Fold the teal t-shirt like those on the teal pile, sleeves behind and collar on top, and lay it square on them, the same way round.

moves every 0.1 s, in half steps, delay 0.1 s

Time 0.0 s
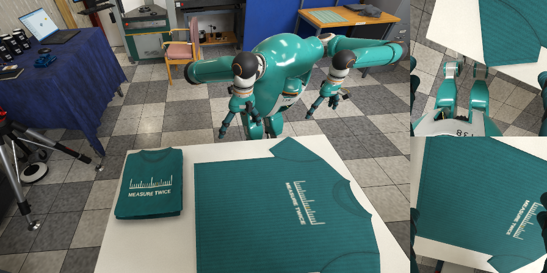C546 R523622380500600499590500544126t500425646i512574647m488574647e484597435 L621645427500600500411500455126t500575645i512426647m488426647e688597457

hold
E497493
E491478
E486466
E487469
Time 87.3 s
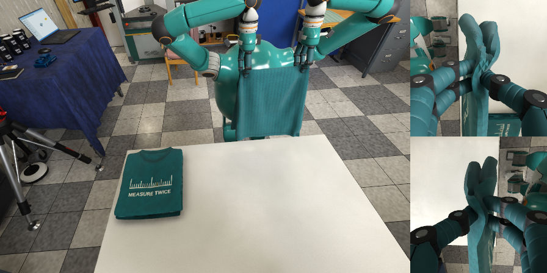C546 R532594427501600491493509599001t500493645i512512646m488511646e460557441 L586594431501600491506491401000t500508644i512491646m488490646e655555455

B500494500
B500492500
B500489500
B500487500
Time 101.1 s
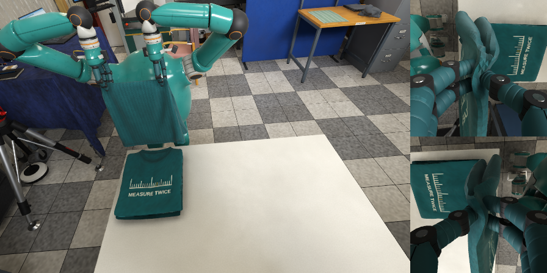C546 R396599425501599486493514599001t500493645i512512646m488511646e322558431 L450599428501599486507486401000t500508644i512491646m488490646e522557443

hold
hold
hold
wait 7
R500506496 L500506498
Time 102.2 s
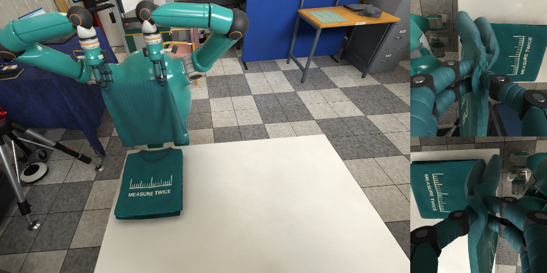C546 R396599425501599486493514599001t500493645i512512646m488511646e322558431 L450599428501599486507486401000t500508644i512491646m488490646e522557443

R501514492 L501514494
R501518488 L501518488
R501518484 L502518482502500500500
R502518480502500500500 L502518478
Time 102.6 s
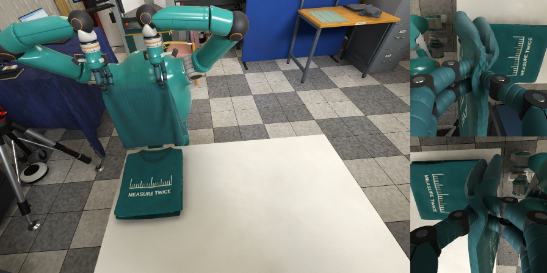C546 R396603422501599486493514599001t500493645i512512646m488511646e322559429 L451603426501599487507487401000t500508644i512491646m488490646e523559441

R502520476 L502520476502500500500
R502520474502500500500 L502522474504500500500
R502522472504500500500 L502522472504500500500
R503524470504500500500 L503522470504500500500
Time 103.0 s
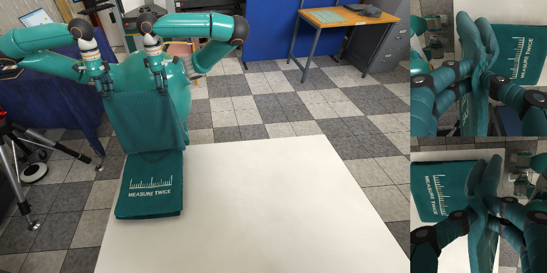C546 R396607417501599489493511599001t500493645i512512646m488511646e322561427 L451607421501599489506489401000t500508644i512491646m488490646e523561439

R501526468504500500500 L503524470504500500500
R503526468504500500500 L503526468504500500500
R503526466504500500500 L503528466504498500500
R503528464504500500500 L503528464504500500500
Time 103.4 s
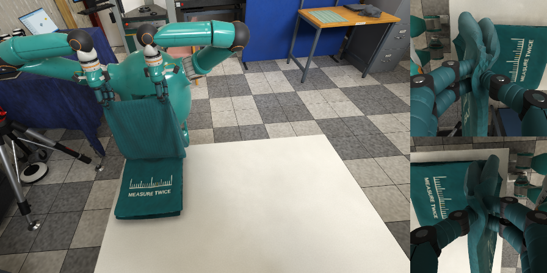C546 R397613409500600493494507600001t500493645i512512646m488511646e323565422 L452613413501600493507493400000t500508644i512491646m488490646e523565433

R503530464504500500500 L503530464504500500500
R503530464 L503530464
R503528464502498498500 L503528464502500500500e499512488
R503528464 L503528466
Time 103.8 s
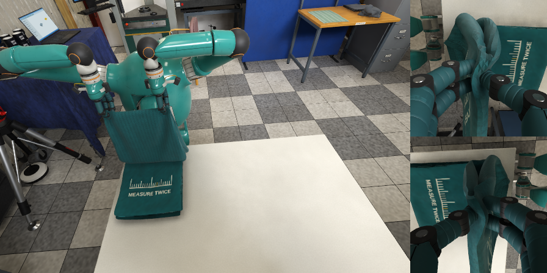C546 R398620401500600495493505600001t500493645i512512646m488511646e324569417 L452620405501600496507496400000t500508644i512491646m488490646e522569430

R501526468502500500500 L503526468502500500500
R502514480 L502516480
R501504494
hold
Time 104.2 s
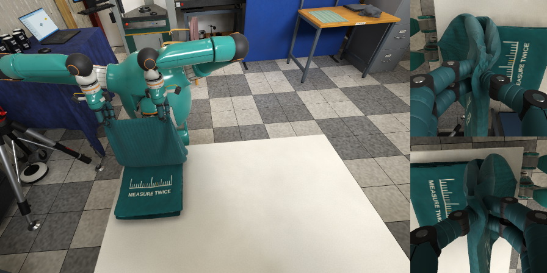C546 R398623397500600497493503600001t500493645i512512646m488511646e325572415 L453623400501600497506497400000t500508644i512491646m488490646e522571427

hold
R500500500
hold
hold
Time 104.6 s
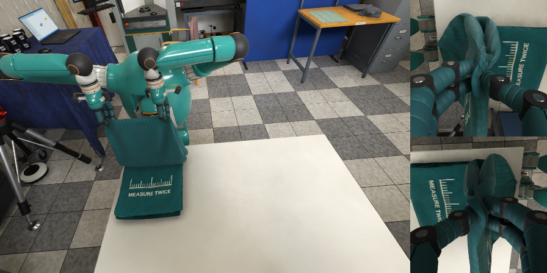C546 R398623397500600496493504600001t500493645i512512646m488511646e325572415 L453623401501600497506497400000t500508644i512491646m488490646e522571428

hold
hold
hold
hold
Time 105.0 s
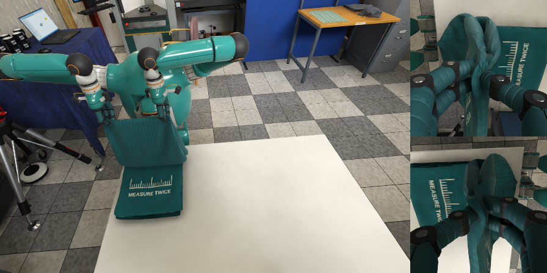C546 R398623397500600496493504600001t500493645i512512646m488511646e325572415 L453623401501600497506497400000t500508644i512491646m488490646e522571428

hold
hold
hold
hold
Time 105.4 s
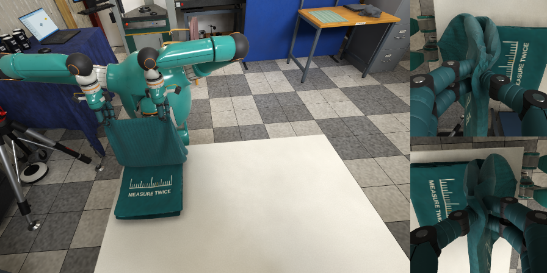C546 R398623397500600496493504600001t500493645i512512646m488511646e325572415 L453623401501600497506497400000t500508644i512491646m488490646e522571428

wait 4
R502514482502500500500 L502514482502500500500
R503530464504500500500 L503530464504500500500
R504540452506500501500e514518479 L504540454
R504542450e516518479 L504542450504500500500
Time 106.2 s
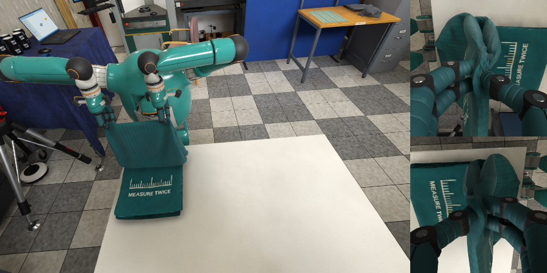C546 R398627392500600499493501600001t500493645i512512646m488511646e327574412 L453627396500600499506499400000t500508644i512491646m488490646e521574424

R504546448504500500500e518520477 L506544448504498500500
R505548446504500500500e516526475 L505548446504498500500
R505548446504500500500 L505550446504500500500
R505550446 L505550446504500502500
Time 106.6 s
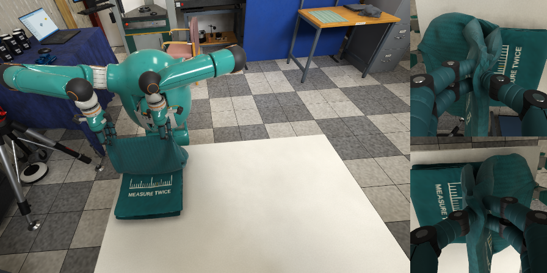C546 R399637380500600502493498600001t500493645i512512646m488511646e331580407 L454637384500600502507502400000t500508644i512491646m488490646e518580418

R503554444502500500500 L505552446504500502500
R505554446504500500500 L505554446504500500500
R504554448506500501500 L505554446504500500500
R504554448506500501500 L504554448504500500500
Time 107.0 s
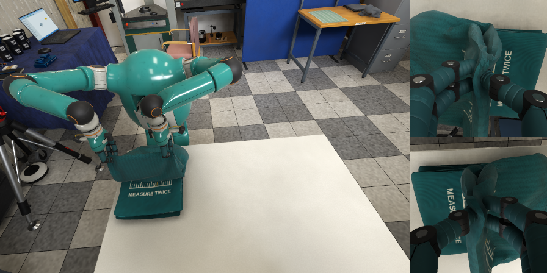C546 R400647370500600505493495600001t500493645i512512646m488511646e335586402 L455647374500600506507506400000t500508644i512491646m488490646e515586414

R504554448504500500500 L504554450506500501500
R504556450504500500500 L504556450506500501500
R504556452506500501500 L504554452504500500500
R504554454 L504552454504500500500
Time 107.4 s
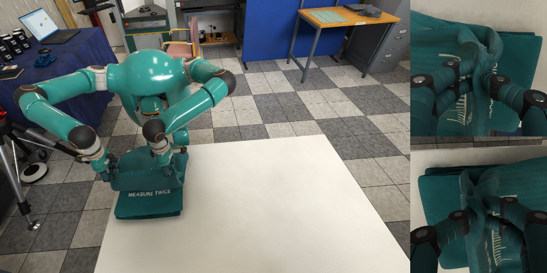C546 R401661357499599511493489599001t500493645i512512646m488511646e344596395 L456661361499599511507511401000t500508644i512491646m488490646e507597406

R504548458502500500500 L504550458504500500500
R501546460504500500500 L503548460504500500500
R503542464504500500500 L503542464504500500500
R503538468504500500500 L503538468
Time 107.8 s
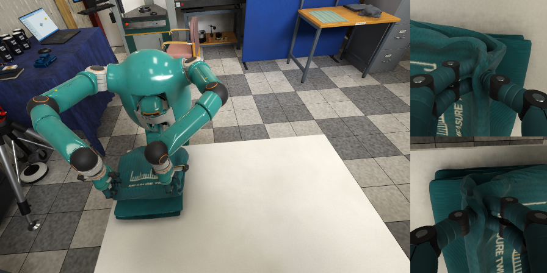C546 R401671348499599515494485599001t500493645i512512646m488511646e351605392 L456671352499599515506515401000t500508643i512491646m488490646e499606402

R502532472 L502530472502500500500
R502526478502500500500 L502526478504500500500
R501514486 L501514488
L500504496
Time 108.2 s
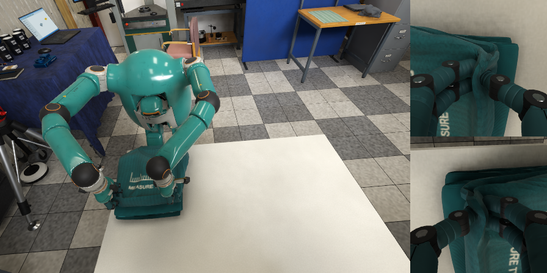C546 R402678343499599517494483598001t500493645i512512646m488511646e357610391 L457678346498598518506518402000t500508643i512491646m488490646e493611401

hold
hold
hold
hold
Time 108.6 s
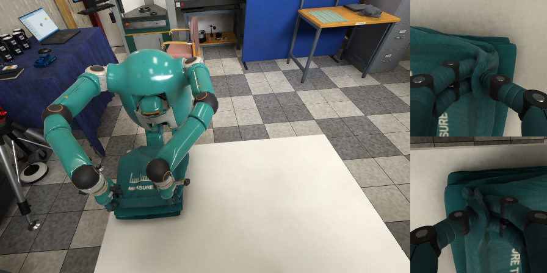C546 R402678342499599517494483598001t500493645i512512646m488511646e357610391 L457678346499598517506517402000t500508643i512491646m488490646e493611401

hold
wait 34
R501504494504500500500 L501504492502500500500
R503506488 L503508486504500500500
R505508484506498501500 L503510484506498499500
